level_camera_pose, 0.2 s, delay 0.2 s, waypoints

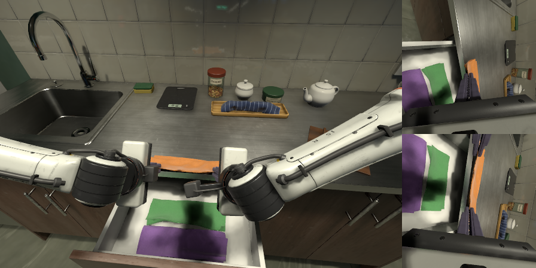R 46 411 321, -12 72 69, 6 -69 72, 3. L -131 412 337, 6 73 68, 7 -68 73, 3. Base. Head 5 40. Camera 1360, 0 64 77, 100 0 0
R512603330488572569506431572003 L467603334506573568507432573003 B500500500 E500500

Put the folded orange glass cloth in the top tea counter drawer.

R511601330488572569506431572005 L467602334506573568507432573004
